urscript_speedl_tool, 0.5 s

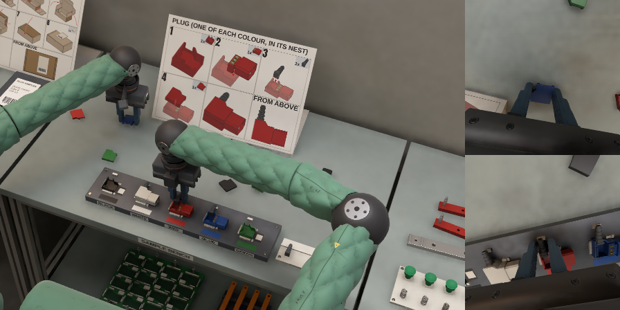R -69 1493 1259, 6 100 -1, 93 -6 -35, 20. L -226 1518 1559, 0 100 0, -97 0 24, 35. Base. Camera 1532, 3 73 69, 100 -5 0

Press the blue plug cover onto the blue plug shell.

speedl(in_tool([0.036, 0.050, -0.108, 0.01, 0.01, -0.58]), a=5) # right
rq_move(208) # right
speedl(in_tool([0.002, 0.001, -0.016, 0.00, 0.00, 0.00]), a=5) # left
rq_move(202) # left
set_base([0.000, 0.000, 0.000])
